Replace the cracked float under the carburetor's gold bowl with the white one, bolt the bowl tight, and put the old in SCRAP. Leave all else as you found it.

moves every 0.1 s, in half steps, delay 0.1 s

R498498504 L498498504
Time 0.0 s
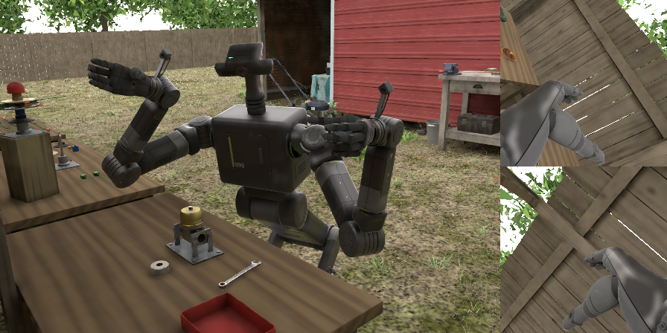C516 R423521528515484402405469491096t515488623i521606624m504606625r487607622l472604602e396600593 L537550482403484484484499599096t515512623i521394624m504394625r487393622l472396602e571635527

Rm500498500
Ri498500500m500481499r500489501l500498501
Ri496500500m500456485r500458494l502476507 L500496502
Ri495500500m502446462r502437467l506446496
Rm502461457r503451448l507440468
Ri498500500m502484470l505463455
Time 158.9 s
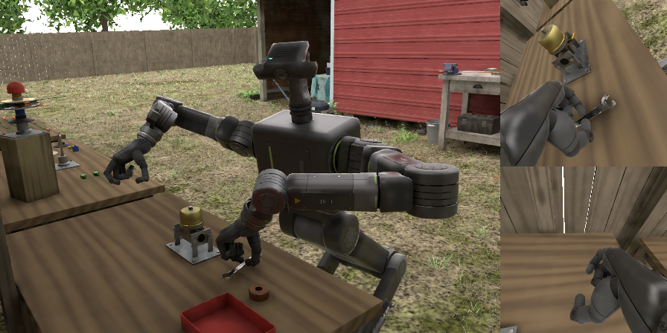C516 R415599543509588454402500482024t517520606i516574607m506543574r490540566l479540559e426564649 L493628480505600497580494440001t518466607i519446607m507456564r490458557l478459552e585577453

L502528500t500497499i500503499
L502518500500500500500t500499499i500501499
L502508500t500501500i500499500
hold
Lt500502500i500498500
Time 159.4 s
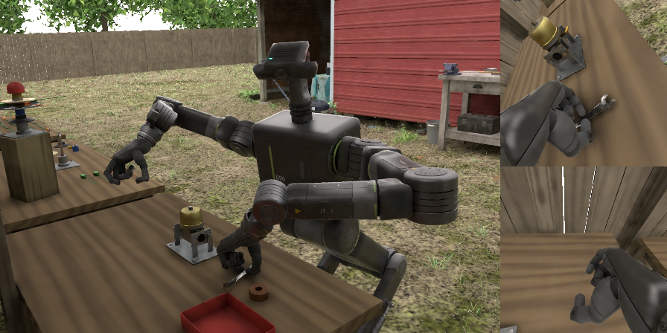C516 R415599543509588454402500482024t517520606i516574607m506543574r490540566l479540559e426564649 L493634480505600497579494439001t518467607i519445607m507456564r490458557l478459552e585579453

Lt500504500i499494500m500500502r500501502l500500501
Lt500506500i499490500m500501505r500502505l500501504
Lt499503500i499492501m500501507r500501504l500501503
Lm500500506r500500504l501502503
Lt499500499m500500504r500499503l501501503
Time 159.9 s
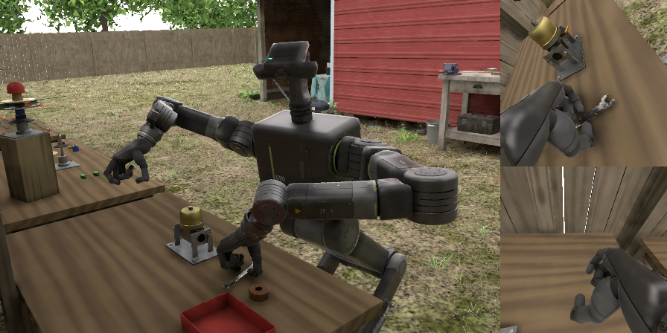C516 R415599543509588454402500482024t517520606i516574607m506543574r490540566l479540559e426564649 L493634480505600497579494439011t518472607i518436607m507457569r490459561l478460555e585579453

Lm500500503r500500502
Lr500500502
Ll500500502
Lr500501501
Lr500501501
hold
L502488502
L502466502
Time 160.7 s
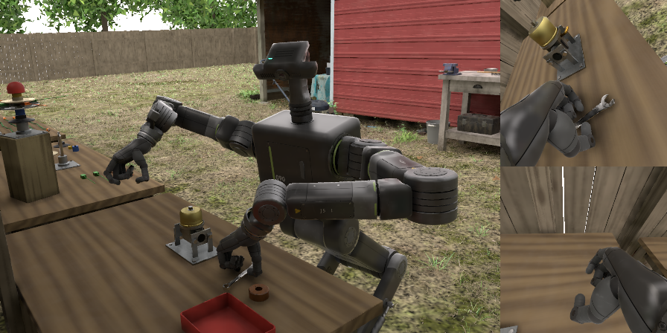C516 R415599543509588454402500482024t517520606i516574607m506543574r490540566l479540559e426564649 L493634480505600497579494439012t517472606i518435608m507457574r490460566l479461560e585579453

L502448500e500476502
L500444500
L502458500
hold
L502492502
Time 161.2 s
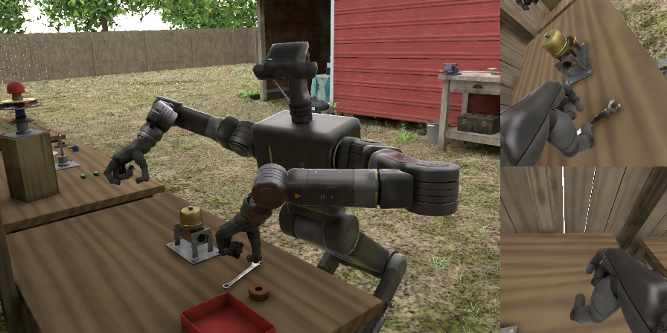C516 R415599544509588454402500482024t517520606i516574607m506543574r490540566l479540559e426565649 L493625480505600496579494439012t517472606i518435608m507457574r490460566l479461560e585575453

hold
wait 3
Lt501502504i499496505
Lt500511513i497485514
Lt501523517i497471516
Lt500532512i499468509
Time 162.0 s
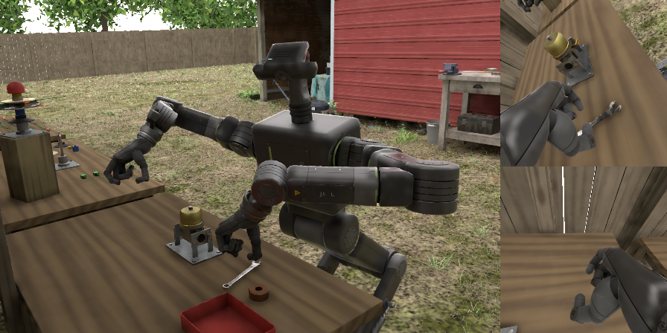C516 R415599543509588454402500482024t517520606i516574607m506543574r490540566l479540559e426565649 L493624480505600497579494439015t518474609i517432612m507457574r490460566l479461560e585575453

Lt499528504i501481502
Lt498516499i501490498
Lt497507499
hold
hold
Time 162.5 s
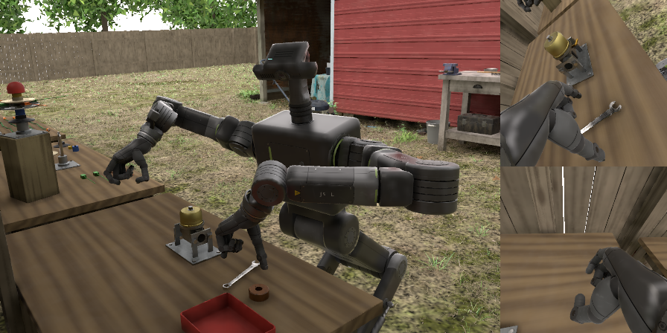C516 R415599543509588454402500482024t517520606i516574607m506543574r490540566l479540559e426565649 L493624480505600497579494439071t516511623i515395624m507457574r490460566l479461560e585575453

hold
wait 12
L504480494504484502500t500492502i500510502
L507464485508466505500t500487502i500515502
L512464475513442509500t500485501i500516501
L518478469517426511500t500489500i500511500e571496515
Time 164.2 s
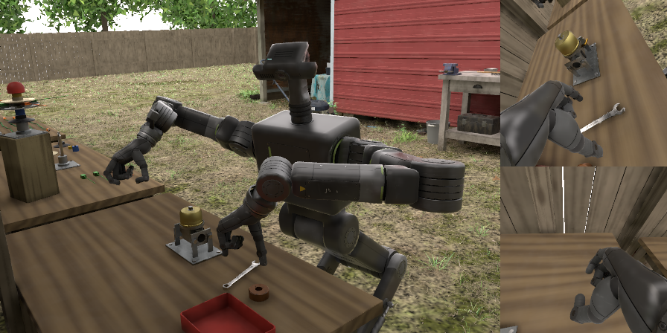C516 R415599543509588454402500482024t517520606i516574607m506543574r490540566l479540559e426565649 L494621479504600499584496446060t515505625i515404625m507457574r490460566l479461560e588574454

L519492464521416512500t500492499i500505500e576500518
L519494464521412512500t500499500i500504500
L517496467521412512500t500494500i500508500m500500497r500500498l500499498
L517494467521412512500t500498500i500502500m499500500r499500500l500499500
L517494467521412512500i500498500m500500501r500500501
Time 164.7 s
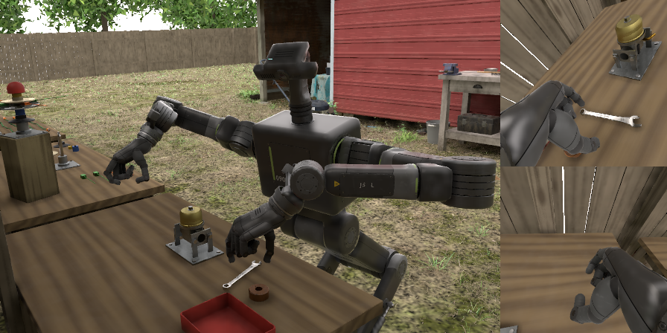C516 R415599543509588454402500482024t517520606i516574607m506543574r490540566l479540559e426565649 L497618471488598514598510517039t515492625i515419625m506456573r490460565l478461559e604575458

L520496468521412512500
L520496468521410512500
L518496469521410514500i500499500l501501500e502498502
L517494467521410514500
L516496469521412512500
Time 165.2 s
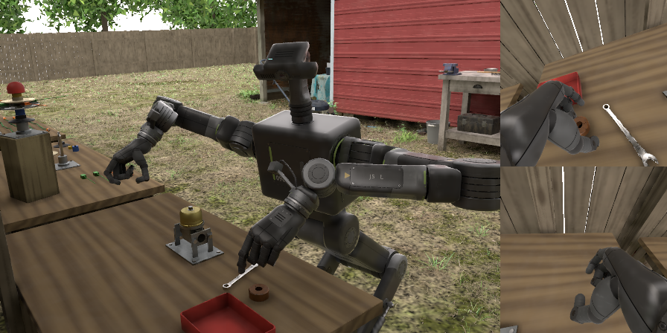C516 R415599543508588454402500482024t517520606i516574607m506543574r490540566l479540559e426565649 L501617463467593514561510579041t515491624i515415625m507457574r490460566l479461560e610577460

L514500473521418510500
L512510477517428509500
L509524485511452507500
L506534494506474504500
L502528500
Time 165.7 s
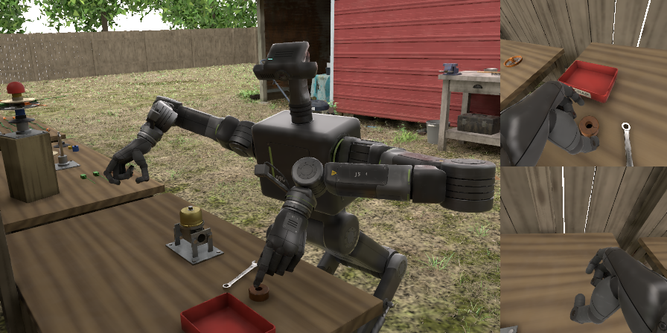C516 R415599543509588454402500482024t517520606i516574607m506543574r490540566l479540559e426565649 L503620457454589504509501600041t515491624i515415625m507457574r490460566l479461560e604576458

hold
hold
hold
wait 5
L500510500
L500524500e500502498
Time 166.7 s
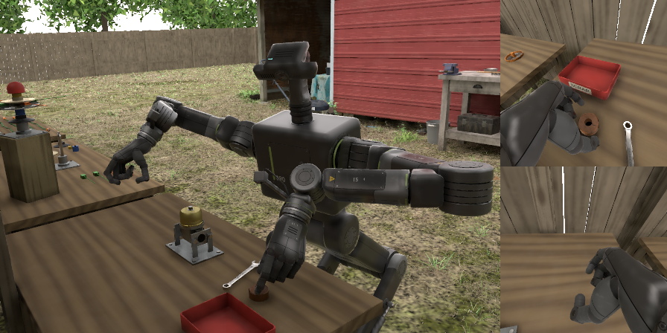C516 R415599543509588454402500482024t517520606i516574607m506543574r490540566l479540559e426565649 L503623457454589504508500600041t515491624i515415625m507457574r490460566l479461560e603577457

L502532498
L502528498
L502518500498500500500
hold
hold
